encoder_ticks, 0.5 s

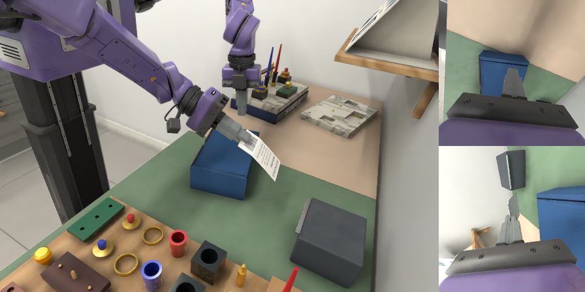R joints 112 19 47 113 -139 -75 55, 588 -46 156, 90 11 -43, -42 -5 -91, 0. L joints 119 27 51 101 -56 -71 5, 520 119 136, 13 3 -99, 97 20 14, 0. Torso joints 806. Base. Camera 736 -518 466, -33 76 -57, 89 44 8
3320,2266,2578,3331,467,1194,2674,0,3401,2358,2627,3197,1416,1235,2099,0,806,0,0,2048

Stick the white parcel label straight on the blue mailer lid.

3303,2232,2616,3466,506,1030,2758,0,3400,2357,2627,3195,1415,1236,2100,0,806,0,0,2048
